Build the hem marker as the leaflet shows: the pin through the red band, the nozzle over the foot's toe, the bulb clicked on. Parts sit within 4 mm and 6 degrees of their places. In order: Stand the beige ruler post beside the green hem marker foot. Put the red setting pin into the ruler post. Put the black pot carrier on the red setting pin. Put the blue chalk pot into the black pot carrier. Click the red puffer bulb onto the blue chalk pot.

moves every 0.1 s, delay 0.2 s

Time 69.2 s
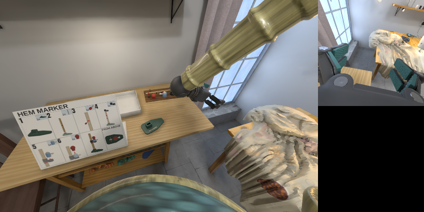C542 R568583362584544532530512405112e582467295

hold
R500498500
R500495500e500495500
R500490500e500489501
R499485500e500484501
R499481499e500481500
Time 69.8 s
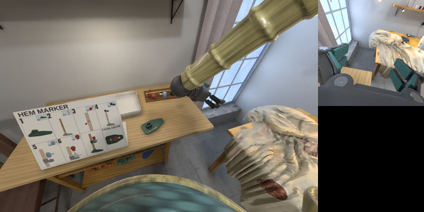C542 R568583362584544532530512405112e582467295

R500476499e500478498
R500472500e501476495
R500476500e500478497
R500480500e500480500
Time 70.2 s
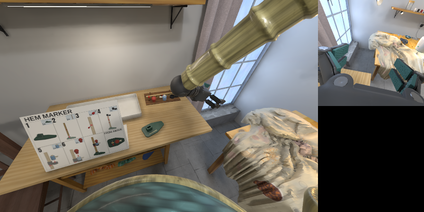C542 R568582362584544532530512405112e582468294

R500481500e500480501
R499480500e500480501
R499479500e500479500
R500479500e499480500
